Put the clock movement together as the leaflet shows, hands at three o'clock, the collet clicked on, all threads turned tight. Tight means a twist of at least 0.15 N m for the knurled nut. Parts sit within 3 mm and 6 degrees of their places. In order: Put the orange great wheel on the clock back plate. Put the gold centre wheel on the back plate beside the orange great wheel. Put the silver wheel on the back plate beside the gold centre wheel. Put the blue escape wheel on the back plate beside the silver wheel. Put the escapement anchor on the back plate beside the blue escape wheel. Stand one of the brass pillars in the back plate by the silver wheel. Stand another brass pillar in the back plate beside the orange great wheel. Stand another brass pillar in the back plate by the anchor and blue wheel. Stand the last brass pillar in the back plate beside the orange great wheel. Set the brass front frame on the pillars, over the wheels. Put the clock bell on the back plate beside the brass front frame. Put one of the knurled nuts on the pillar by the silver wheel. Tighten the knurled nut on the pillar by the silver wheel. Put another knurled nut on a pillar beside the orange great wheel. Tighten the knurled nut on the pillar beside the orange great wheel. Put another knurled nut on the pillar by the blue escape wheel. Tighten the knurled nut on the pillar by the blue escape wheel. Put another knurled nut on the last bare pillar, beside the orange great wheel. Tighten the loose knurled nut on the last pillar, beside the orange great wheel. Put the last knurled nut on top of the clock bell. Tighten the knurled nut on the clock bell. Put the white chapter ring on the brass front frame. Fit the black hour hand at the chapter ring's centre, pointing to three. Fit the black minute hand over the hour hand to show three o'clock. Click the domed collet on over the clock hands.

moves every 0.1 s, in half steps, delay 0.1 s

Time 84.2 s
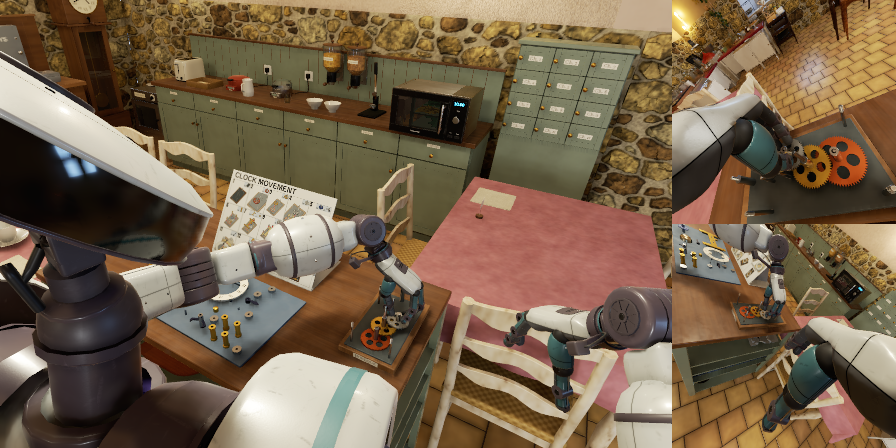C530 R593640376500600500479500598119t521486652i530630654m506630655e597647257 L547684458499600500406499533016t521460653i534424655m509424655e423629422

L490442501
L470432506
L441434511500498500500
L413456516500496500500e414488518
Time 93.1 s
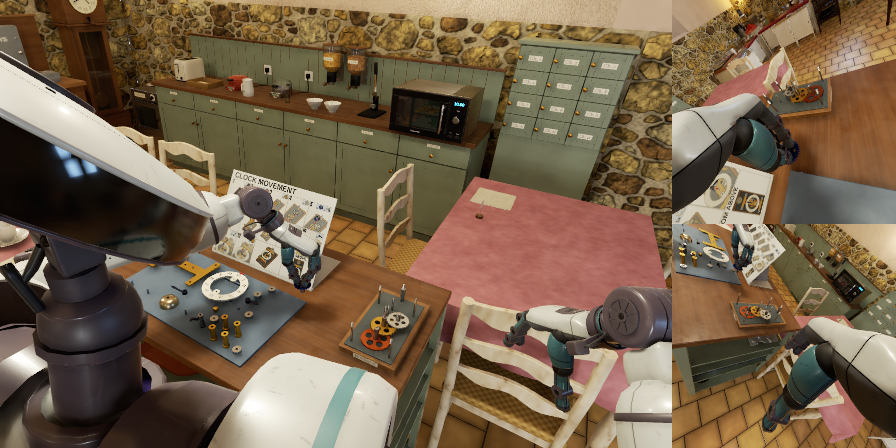C530 R593640376500600500479500598119t521486652i530630654m506630655e597647257 L486670473502600498400502499000t521453653i535432655m509433654e363626420

L604500486e580508521
L604498486501500498500e581506518
L603498484e583504516
L603500484499500498500e584502513
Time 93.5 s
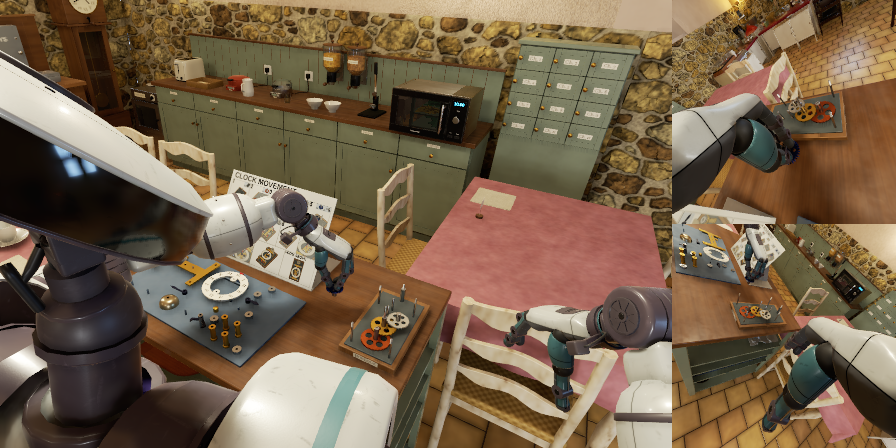C530 R593640376500600500479500598119t521486652i530630654m506630655e597647257 L505670470502600498400502499000t521453653i535432655m509433654e376627423

L604498486
L604498487501500498500
L602500486
L590504487
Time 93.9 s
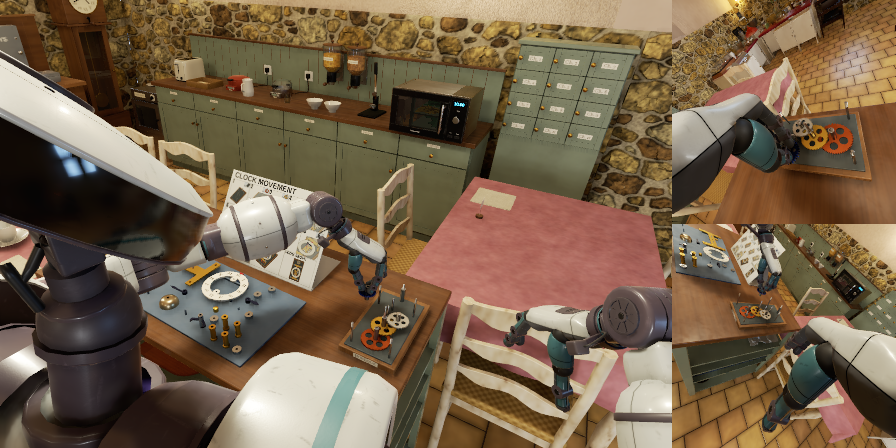C530 R593640376500600500479500598119t521486652i530630654m506630655e597647257 L527670467503600497400503499000t521453653i535432655m509433654e395627425

L572506490
L542512493
L516516498
Le498502501
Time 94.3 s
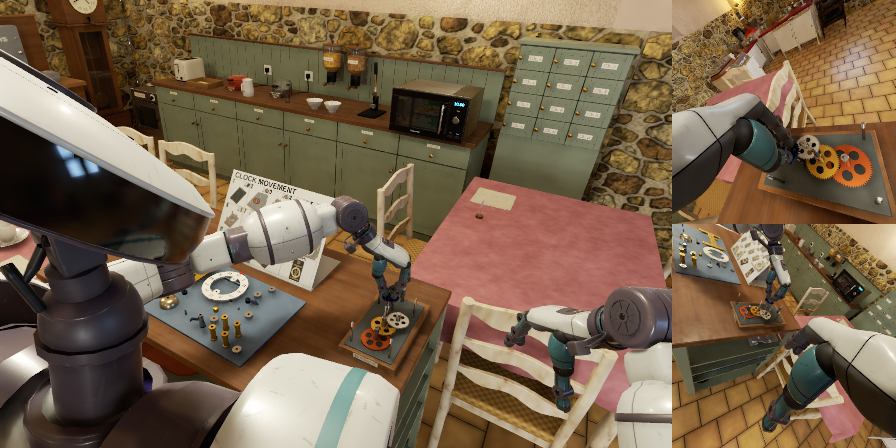C530 R593640376500600500479500598119t521486652i530630654m506630655e597647257 L541673465503600498400503499000t521453653i535432655m509433654e410628425

hold
L498498501
hold
hold
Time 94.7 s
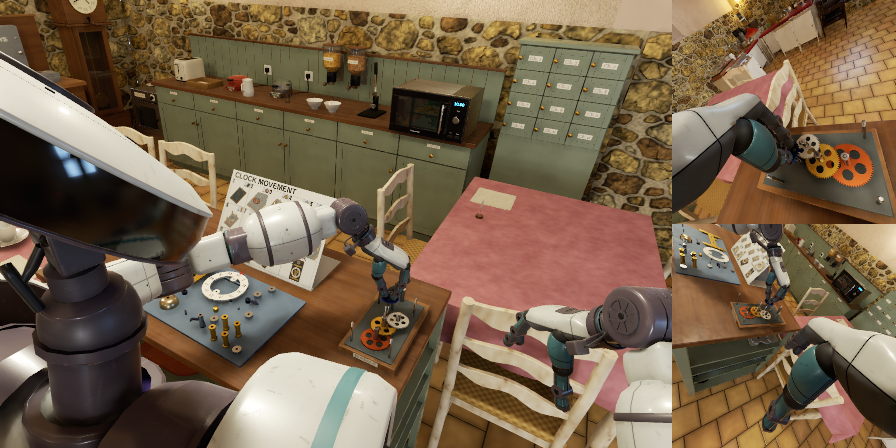C530 R593640376500600500479500598119t521486652i530630654m506630655e597647257 L540673465504600498400504499000t521453653i535432655m509433654e409628425

hold
hold
L498500501502500499500
L498500501504500501500
L499504498504500501500
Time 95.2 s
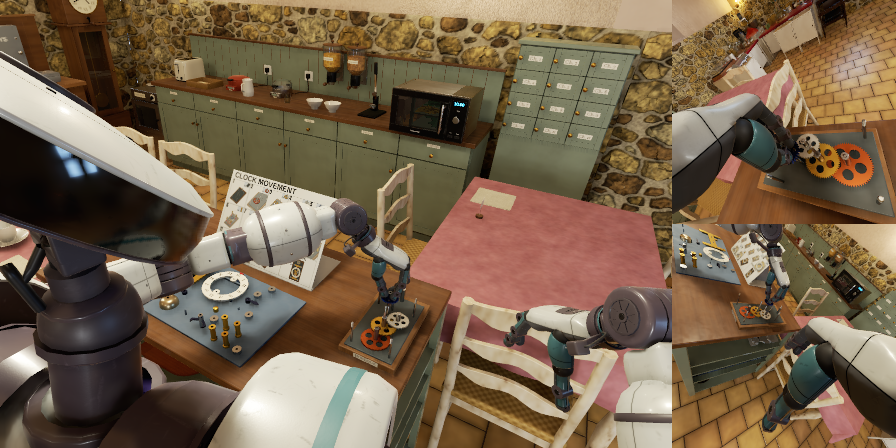C530 R593640376500600500479500598119t521486652i530630654m506630655e597647257 L540673465503600500400503499000t521453653i535432655m509433654e409628425

L501504498504500501500
L500508500
L501508502
L500510500
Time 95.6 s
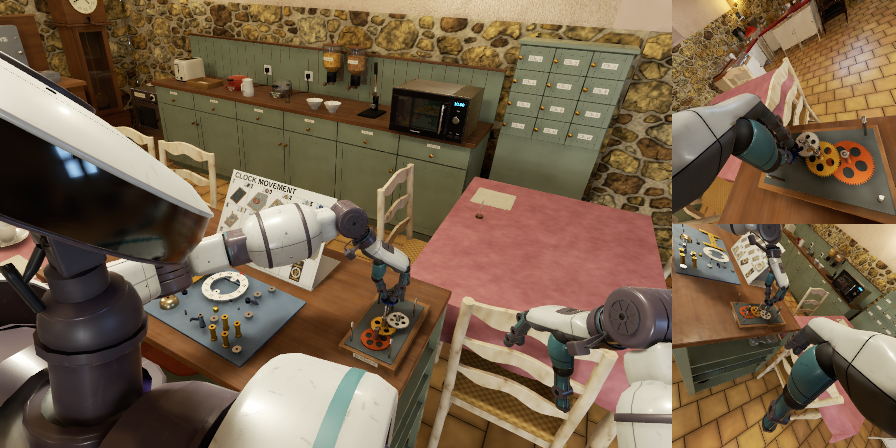C530 R593640376500600500479500598119t521486652i530630654m506630655e597647257 L540675465503600502400503499000t521453653i535432655m509433654e409628425

L500508500
hold
hold
hold
hold
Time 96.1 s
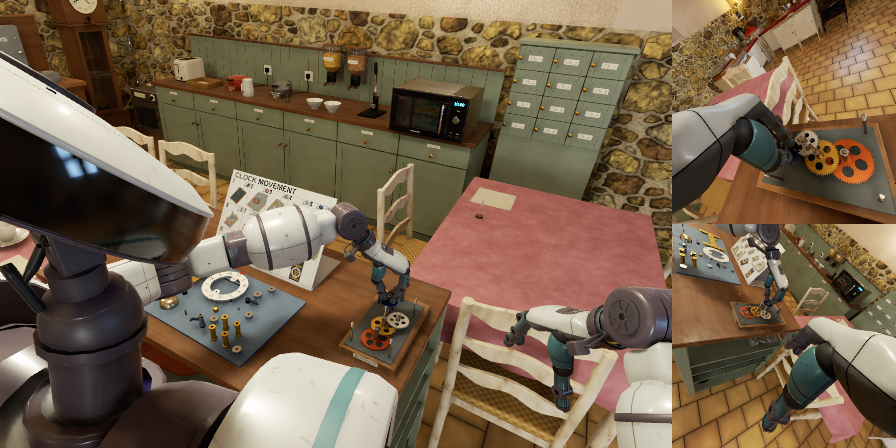C530 R593640376500600500479500598119t521486652i530630654m506630655e597647257 L540676465503600502400503499000t521453653i535432655m509433654e409629425

hold
L499502498
L499506498
L499514498
L500520500
L500524500
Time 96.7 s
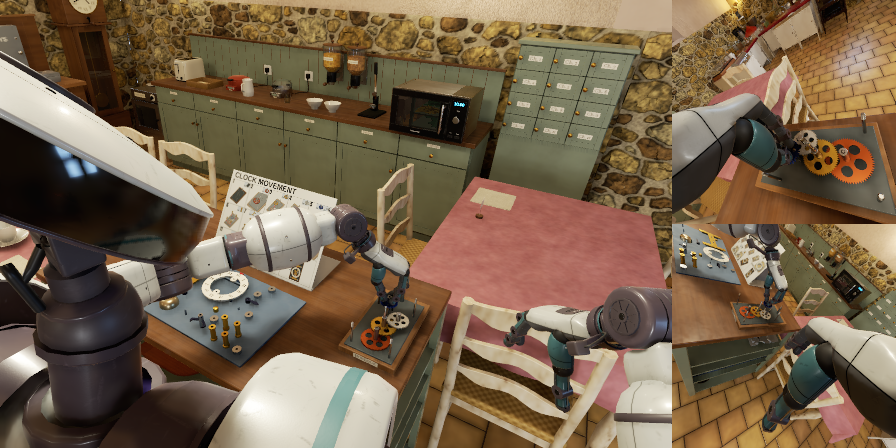C530 R593640376500600500479500598119t521486652i530630654m506630655e597647257 L540678465503600502400503499000t521453653i535432655m509433654e409630424

L500526500
L500524500
L500522500
L500514500
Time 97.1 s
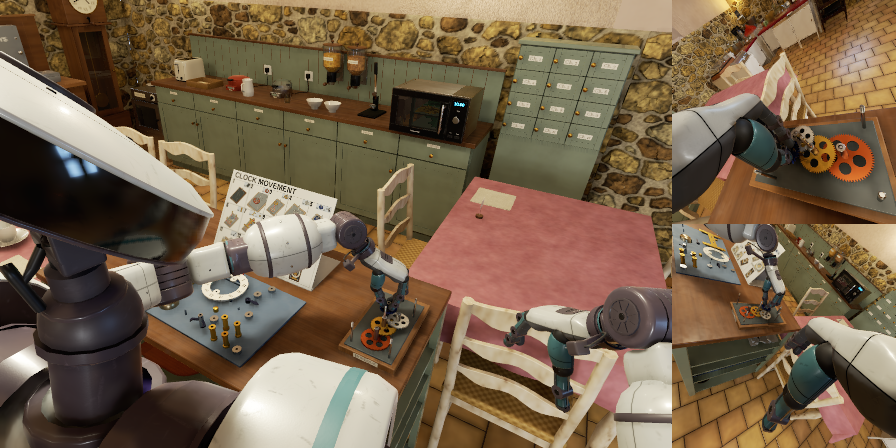C530 R593640376500600500479500598119t521486652i530630654m506630655e597647257 L540683465503600502400503499000t521453653i535432655m509433654e409633423

L500510500
L500504500
hold
hold
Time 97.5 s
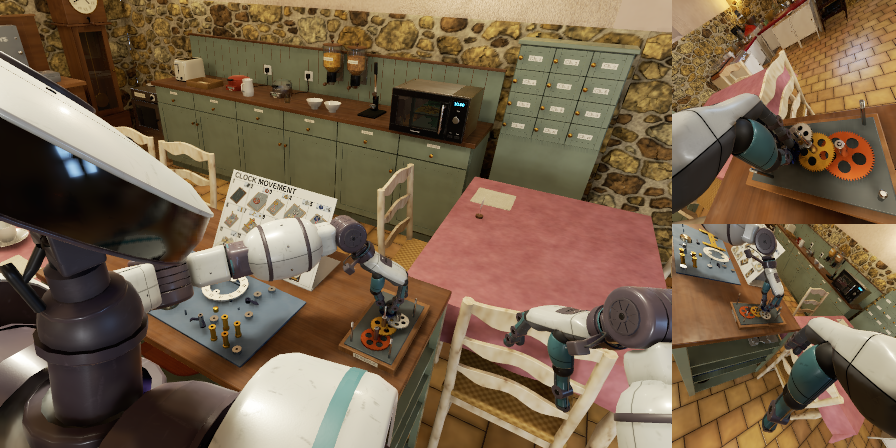C530 R593640376500600500479500598119t521486652i530630654m506630655e597647257 L540685465503600502400503499000t521453653i535432655m509433654e409633422

hold
hold
Lt501497499i499503499m500501500
Lt500501500i500501500m500500501
Li500499500m500499500
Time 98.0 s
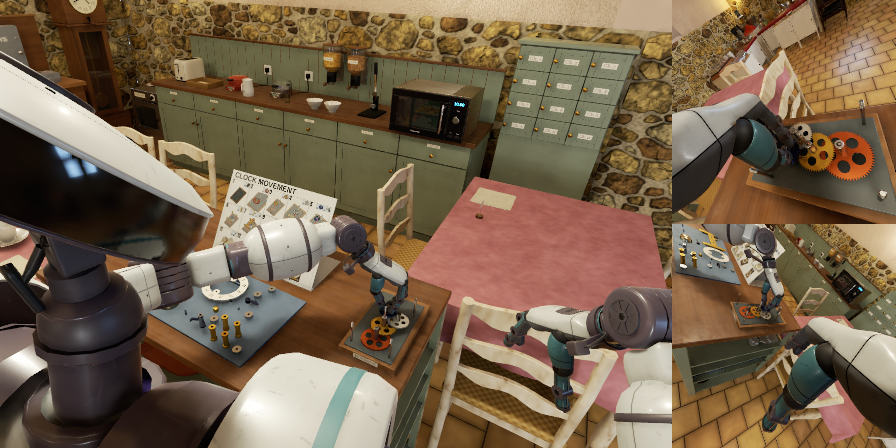C530 R593640376500600500479500598119t521486652i530630654m506630655e597647257 L540685465503600502400503499001t521454653i535431655m509433655e409633422

Li500499500
Lt500501500i500499500m500498500
Li500498500m500498500
Lt500506500i500494500m500493500
Lt500508500i500492499m500490500
Lt501508500i499495500m500491500
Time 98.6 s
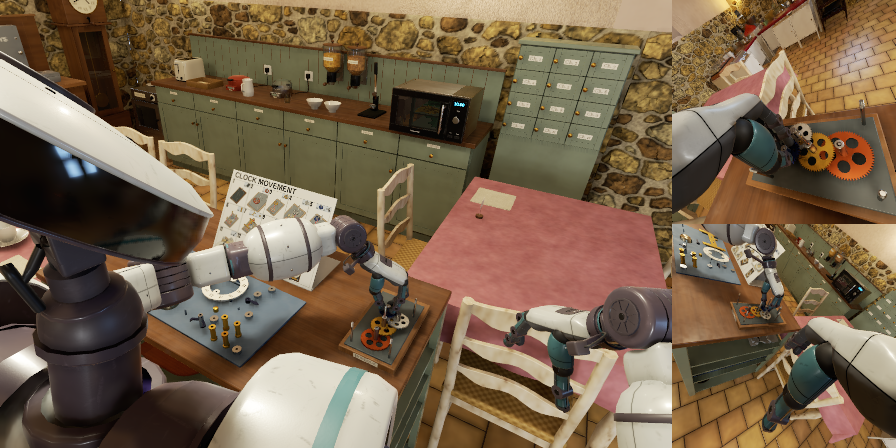C530 R593640376500600500479500598119t521486652i530630654m506630655e597647257 L540685465503600502400503499012t521459653i535425655m509426654e409633422

Lt500503500m500497500
L500494500t500499500i499501500m500501500
L500482500
L498470501t500498500e494480508
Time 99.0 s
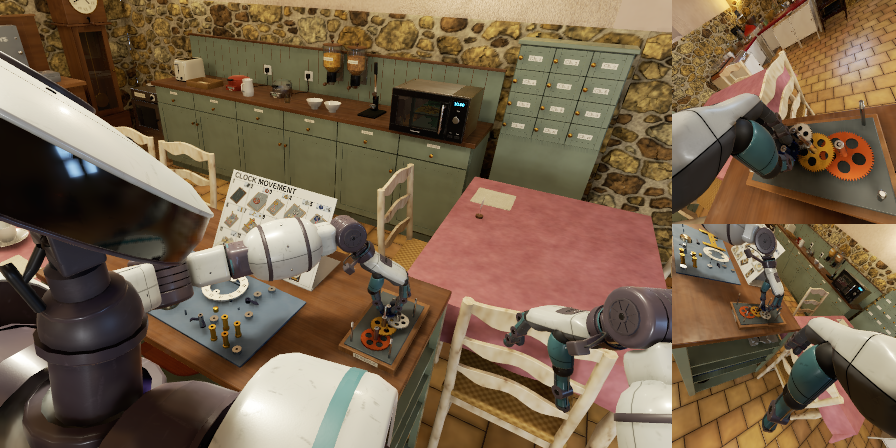C530 R593640376500600500479500598119t521486652i530630654m506630655e597647257 L540684465503600502400503499017t521461653i534424655m509424654e409633423

L492464500
L473472499500502500500
L445490494
L418498494499504502500
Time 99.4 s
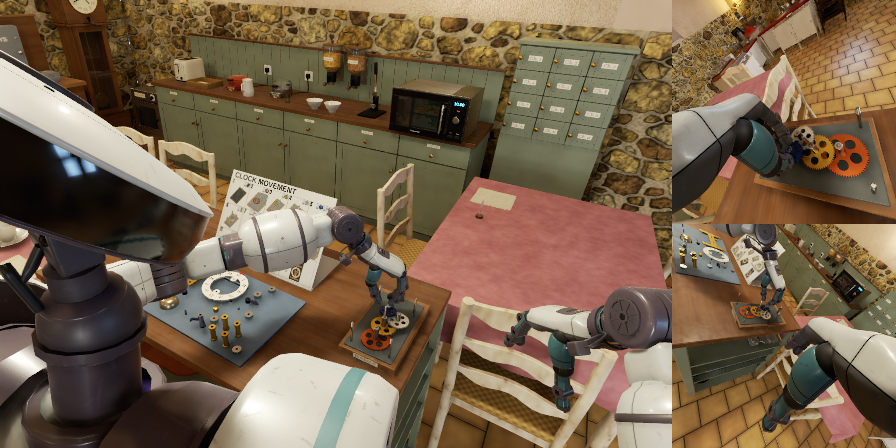C530 R593641376500600500479500598119t521486652i530630654m506630655e596647257 L536678465503600502400503500015t521460653i534424654m509424654e406630424

L402498496499506502500
L398498496
L395502492498504501500e402498490
L395502492498506501500
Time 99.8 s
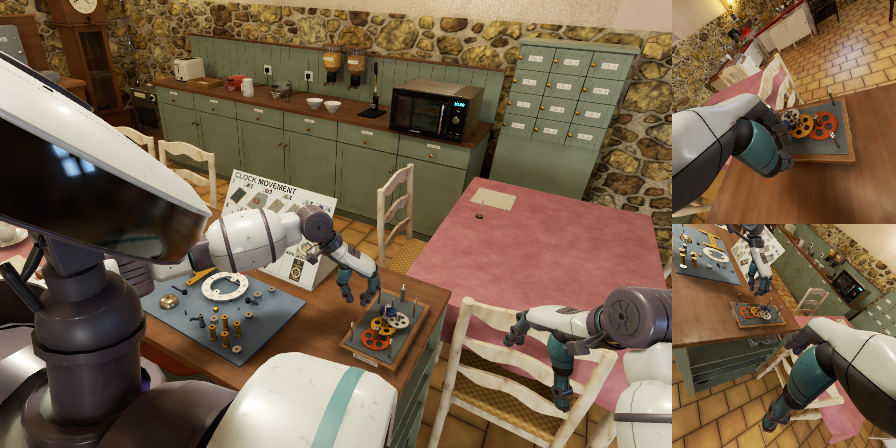C530 R593640376500600500479500598119t521486652i530630654m506630655e596647257 L513678463502600502400502503015t521460653i534424654m509424654e383631422

L395498494498506501500
L395500494499506502500
L395500494499506502500
L397500494497506503500
